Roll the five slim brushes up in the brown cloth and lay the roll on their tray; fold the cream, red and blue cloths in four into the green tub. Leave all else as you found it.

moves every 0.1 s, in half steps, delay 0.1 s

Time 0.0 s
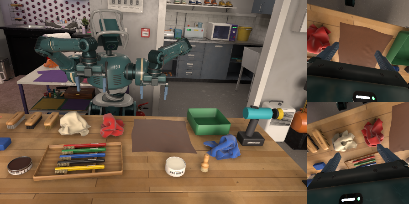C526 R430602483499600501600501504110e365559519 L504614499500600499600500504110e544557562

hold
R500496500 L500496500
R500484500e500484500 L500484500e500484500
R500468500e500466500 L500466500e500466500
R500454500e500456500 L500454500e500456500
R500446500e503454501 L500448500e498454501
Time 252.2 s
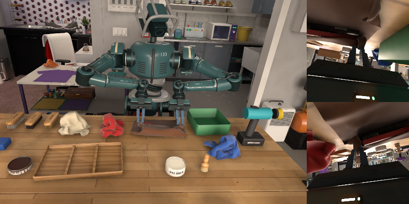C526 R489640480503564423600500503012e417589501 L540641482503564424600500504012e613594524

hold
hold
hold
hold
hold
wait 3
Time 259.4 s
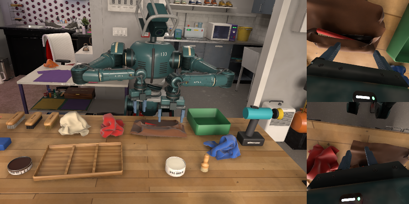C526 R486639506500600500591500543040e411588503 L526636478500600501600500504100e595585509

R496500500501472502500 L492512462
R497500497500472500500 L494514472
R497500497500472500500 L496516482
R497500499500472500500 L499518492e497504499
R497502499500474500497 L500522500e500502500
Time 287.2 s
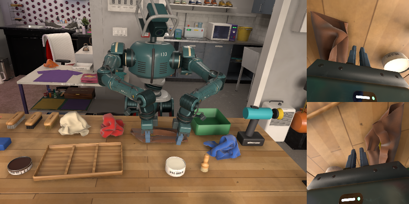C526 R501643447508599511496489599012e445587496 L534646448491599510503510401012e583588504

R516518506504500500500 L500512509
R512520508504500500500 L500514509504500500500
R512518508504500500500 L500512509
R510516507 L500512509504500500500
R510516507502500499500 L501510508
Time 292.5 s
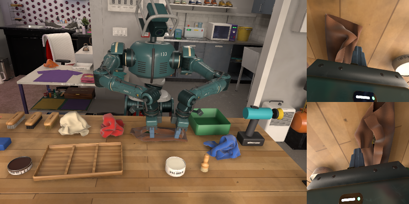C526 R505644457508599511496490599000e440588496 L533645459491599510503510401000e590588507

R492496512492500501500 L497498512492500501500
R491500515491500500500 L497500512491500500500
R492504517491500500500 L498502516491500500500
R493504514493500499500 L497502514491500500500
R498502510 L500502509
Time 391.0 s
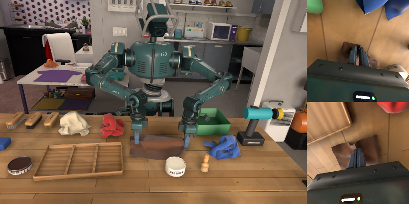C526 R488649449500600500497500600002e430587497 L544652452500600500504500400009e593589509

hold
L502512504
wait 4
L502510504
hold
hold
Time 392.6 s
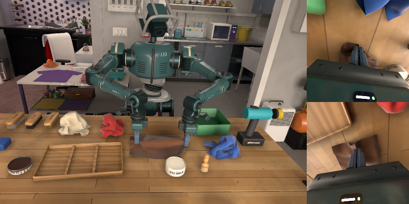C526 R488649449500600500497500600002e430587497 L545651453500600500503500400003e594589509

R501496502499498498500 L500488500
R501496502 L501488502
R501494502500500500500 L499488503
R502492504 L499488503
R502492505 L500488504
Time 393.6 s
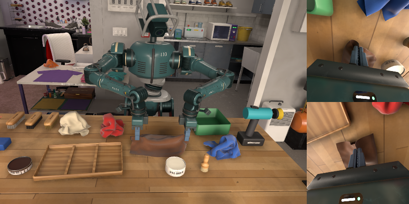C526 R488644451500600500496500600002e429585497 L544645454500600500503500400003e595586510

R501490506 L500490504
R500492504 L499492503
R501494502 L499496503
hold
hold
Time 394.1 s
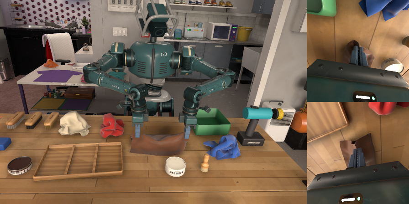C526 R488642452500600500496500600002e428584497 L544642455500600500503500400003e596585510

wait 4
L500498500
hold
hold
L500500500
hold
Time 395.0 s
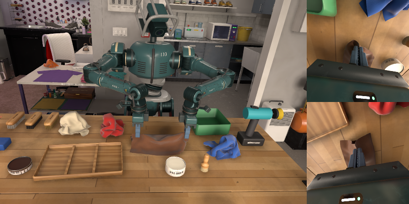C526 R488642452500600500496500600002e428584497 L544642455500600500503500400003e596585510

hold
hold
hold
hold
hold
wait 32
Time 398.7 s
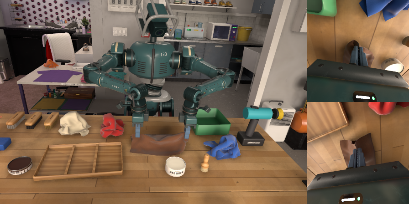C526 R488642452500600500496500600002e428584497 L544642455500600500503500400003e596585510

hold
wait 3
R499498503 L501498502
R499494507 L500494504
R500492509 L501492506
R500492509 L499492507
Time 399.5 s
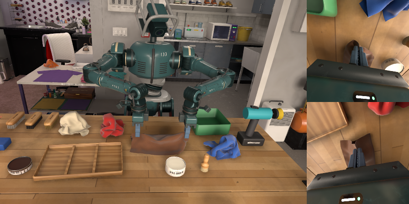C526 R488641453500600500496500600002e427584497 L544642456500600500503500400003e596585510

R500492509 L500492509
R500492511 L500490509
R500492511 L501490506
R500492509 L501490506
R500494509 L499492507
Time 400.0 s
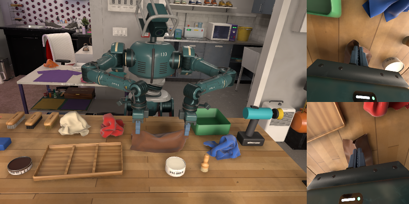C526 R488639455500600500496500600002e426583498 L544640458500600500503500400003e598584511

R501496506 L500494504
hold
hold
R500500500
hold
hold
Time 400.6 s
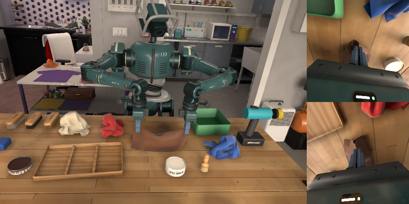C526 R488638456500600500496500600002e425583498 L544638459500600500503500400003e598584511

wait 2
R501500497500496500500 L499502498
R502502495500492500500 L498506496
R503504492500490500500 L499508492
R503506492498488501500 L500508489
R503506492498486501500 L500510489
R504506489500484500500 L499510492
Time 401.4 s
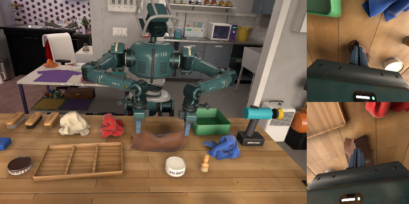C526 R488639455500600500490500600002e426583497 L544640457500600500503500400003e597584510

R504508489500484500500 L500510491
R504508489500484500500 L500512491
R504508489500482500500 L499512492
R505508491500478500500e510496498 L499512494
R505510491500474500500 L499514494
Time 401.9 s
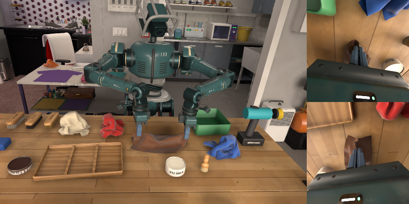C526 R490641452500600500473500596002e429584497 L544643455500600500503500400003e595586510

R507512490500474500500 L499514494
R507514490500474500500 L500514496
R505512491500474500500 L502514495
R505510491500478500500 L500512496
R504508494498484501500 L501508497
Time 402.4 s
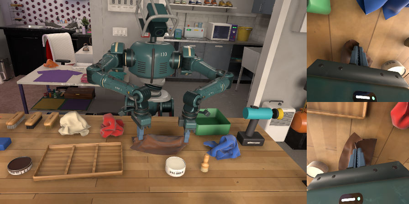C526 R491644450500600500451500587002e432585496 L544647453500600500503500400003e594588509

L501504497
R500502500500498500500
hold
hold
hold
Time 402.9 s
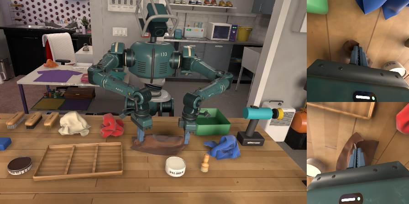C526 R492645449500600500444500583002e433586496 L544648453500600500503500400003e594588509

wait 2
R498496505500508500500
R495490509500518500500
R492486512500526500500
R491488515500528500500
R491488515500528500500
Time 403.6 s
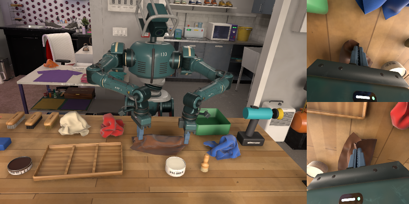C526 R491643451500600500455500589002e431585497 L544648453500600500503500400003e594588509

R492490512500526500510
R497492508500520500509
R498496505500514500516
R497496503502512499500e497490499
R496496502502510499500 Le499492498
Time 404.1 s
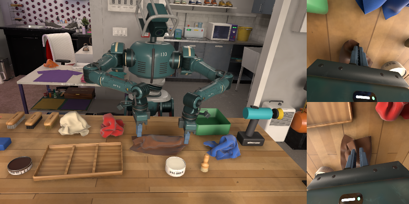C526 R489641454500600499475501597016e428584497 L544648453500600500503500400003e594588509

R496490500500512500500
R497484499500516500500
R497480497500518500500
R496474495500518500500
R493478494500514500500
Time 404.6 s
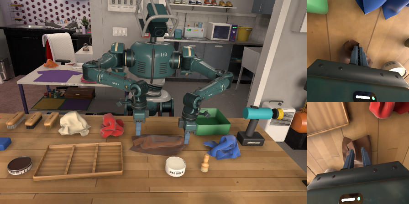C526 R488638453500600500488500599022e427581497 L544648453500600500503500400003e594587509

R492486492500510500495
R491496489500506500500
R492506486500502500493
R492516482
R491520480500500500496
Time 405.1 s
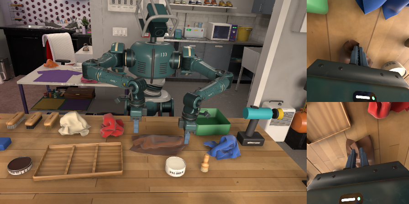C526 R486635451500600500497500600012e427580497 L544648453500600500503500400003e594587509

R493518484
R494514487
R496508491
hold
hold
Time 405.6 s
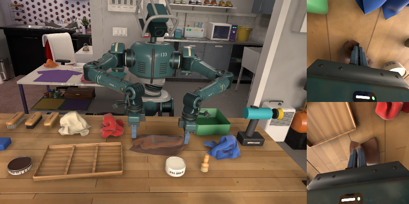C526 R484639447500600500497500600005e428582497 L544648453500600500503500400003e594587509

hold
hold
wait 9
R498510496498500501500
R497520493496500500500
R497528488496500500500
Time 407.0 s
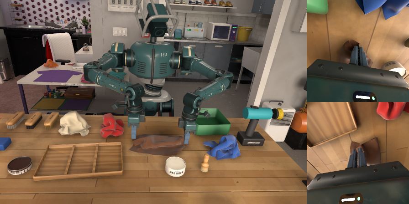C526 R484641446499600499497501600005e428583497 L544648453500600500503500400003e594587509

R497530488496500500500
R498530490496500500500
R498526490496500500500
R499522492
R500516496
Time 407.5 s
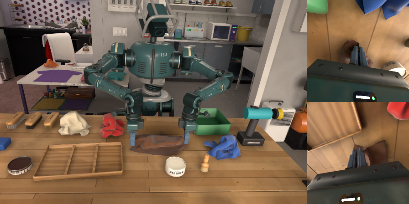C526 R483648443500600495497505600005e428587497 L544648453500600500503500400003e594587509

R500514496
R500512496
R501510497
R502508499
R500506500
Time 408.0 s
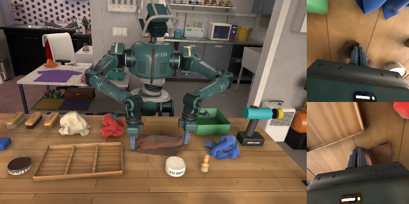C526 R484651442500600495497505600005e430589497 L544648453500600500503500400003e594587509

hold
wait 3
R500502500
hold
R500502500
R500502500
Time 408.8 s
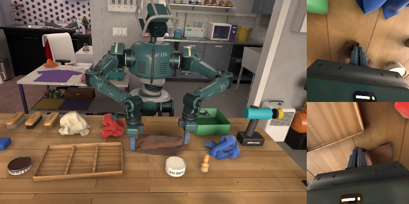C526 R483652442500600495497505600005e430589497 L544648453500600500503500400003e594587509

R500504500
hold
hold
R500500500500500500497
hold
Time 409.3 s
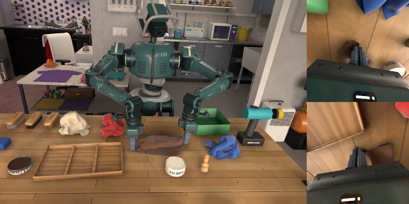C526 R483653442500600495497505600005e430589497 L544648453500600500503500400003e594587509

R500500500500500500506
hold
hold
hold
R499502498
R500502496
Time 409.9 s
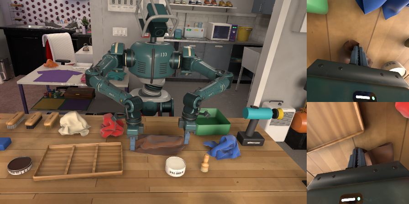C526 R483653442500600495497505600004e430589497 L544648453500600500503500400003e594587509

R502502490
R503504486498500501500
R502504484
R503502481497498499500
R502502479
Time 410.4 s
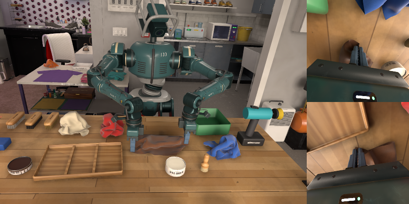C526 R484653439500600494497506600004e432590497 L544648453500600500503500400003e594587509

R501502478
R504502479
R503502481
R504502483498500501500
R504502483
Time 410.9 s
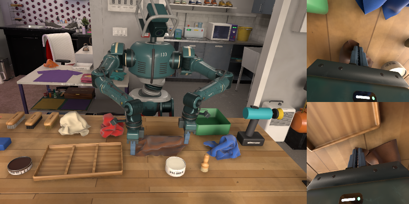C526 R485653434500600494496506600004e438590496 L544648453500600500503500400003e594587509

R507500486497498499500
R509502485497496499500
R509502485498494501500
R512502488498492501500
R514502487498492501500
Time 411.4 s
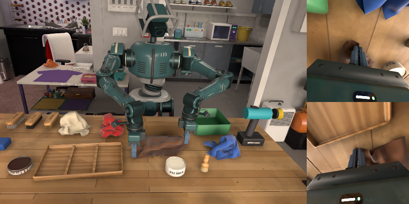C526 R486653430501600492494508600004e444590496 L544648453500600500503500400003e594587509

R512502488498492501500
R514502492497490499500
R515502494499490498500
R515502495500492500500
R516502497500490500500
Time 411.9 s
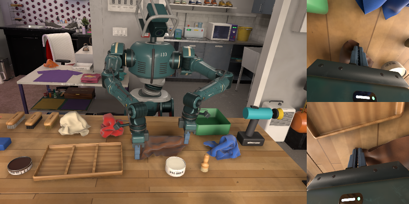C526 R490653427502600491485509598004e451590496 L544648453500600500503500400003e594587509

R517502499500490500500
R518502501500488500500
R520502500500488500500
R522502499500488500500
R522502501498486501500
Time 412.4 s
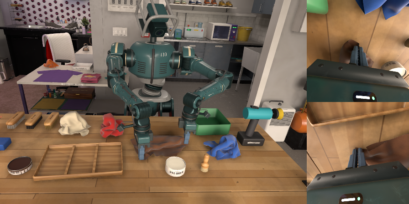C526 R495653427502600492475509596004e458590497 L544648453500600500503500400003e594587509

R521502502498488501500
R518502501500488500500
R517502499500490500500
R513502499500494500500
R506502499500496500500
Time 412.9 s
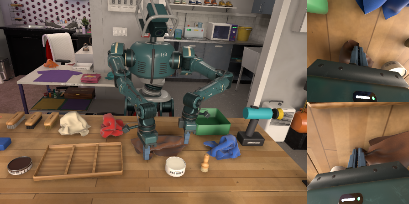C526 R500653428503600492464509593004e466590499 L544648453500600500503500400003e594587509

hold
hold
hold
hold
hold
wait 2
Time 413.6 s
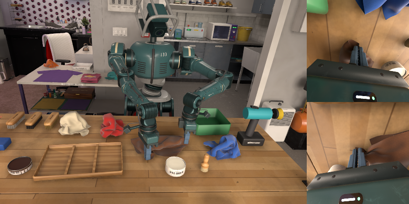C526 R501653428503600492462509592004e468590500 L544648453500600500503500400003e594587509

hold
hold
hold
hold
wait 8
R500496500499500498504
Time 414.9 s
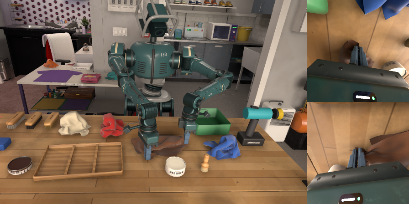C526 R501653428503600492462509592004e469590500 L544648453500600500503500400003e594587509

R498490501497500499506
R495482502496500500500 L498500501
R493478505497498497500
R494478507497498497500
R492478508499498498512
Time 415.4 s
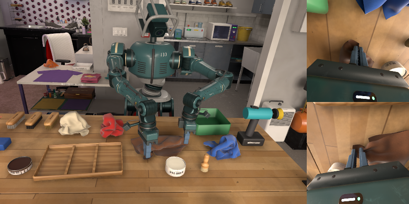C526 R500650428504599489461511591010e457589497 L544648453500600500503500400003e594587509

R490478513502496499500
R488478516503494501513
R483478521505492502500
R478478525506492504511
R478482525506494504500
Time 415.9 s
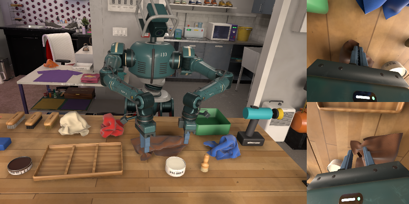C526 R497644432505599491457510590032e447587496 L544648453500600500503500400003e594587509

R480488524508496503500
R484498522508496503500
R487506521505498502500
R487512521505498502500
R487514519505498502500
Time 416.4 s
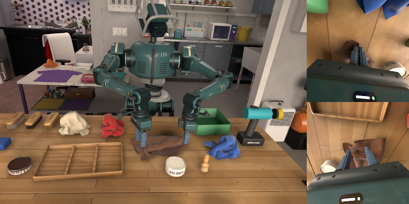C526 R492641439502600496453504588042e440586496 L544648453500600500503500400003e594587509

R491514515505498502503
R494512511
hold
R499502503
hold
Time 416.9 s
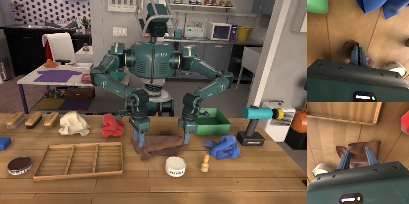C526 R490644442501600499452501588045e436588496 L544648453500600500503500400003e594587509

hold
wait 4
R498506501501502502500
R497514499501506502500
R497518499500508500500
R496520500500508500500e495502502
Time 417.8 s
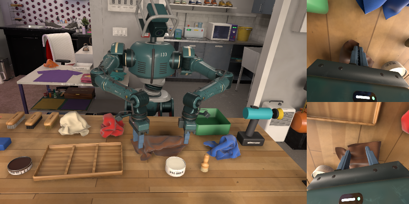C526 R489646442500600500455500589045e437588496 L544648453500600500503500400003e594587509

R494522501500510500500
R496520500500510500500
R498518501500508500500
R498512501500506500500
R498508501
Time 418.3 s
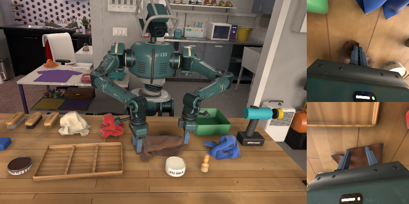C526 R488652442500600500462500592045e436590496 L544648453500600500503500400003e594587509

hold
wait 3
R500502500
R500506500
R500510500
R500512500
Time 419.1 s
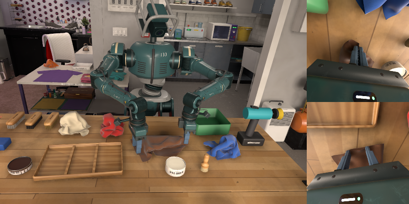C526 R488653442500600500463500593045e436591497 L544648453500600500503500400003e594587509

R500512500
hold
hold
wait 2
R500512500501500502497
hold
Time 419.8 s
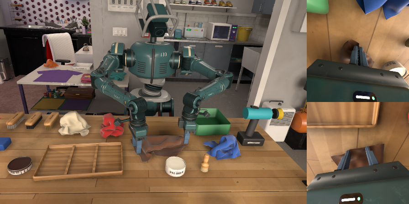C526 R488653442500600500463500593045e436591497 L544648453500600500503500400003e594587509

R499512503500500500494
hold
R498512505501500502496
R496512506
R497512503500500500496
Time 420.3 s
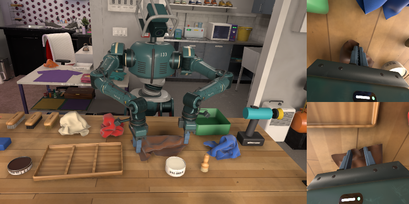C526 R488653443500600500463500593035e436591497 L544648453500600500503500400003e594587509

R495510504
R495512504503500501496
R497512503
R497512503500500500496
R496512506
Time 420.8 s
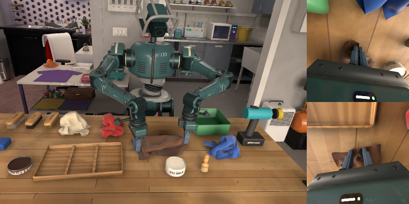C526 R488653444500600500463500593027e435591497 L544648453500600500503500400003e594587509

R496510506501500502496
R495512504
R497512503501500502496
hold
R495512504500500500496
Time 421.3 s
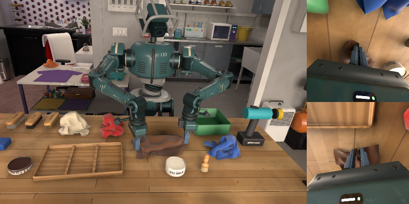C526 R487653445500600500463500593016e434591497 L544648453500600500503500400003e594587509

R496512506
R496512506503500501497
hold
R495512504501500502496
R496512506
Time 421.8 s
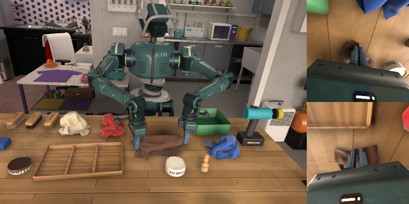C526 R487653445500600500462500593011e433591497 L544648453500600500503500400003e594587509

R495512504501500502495
R495512504
R496512506
hold
hold
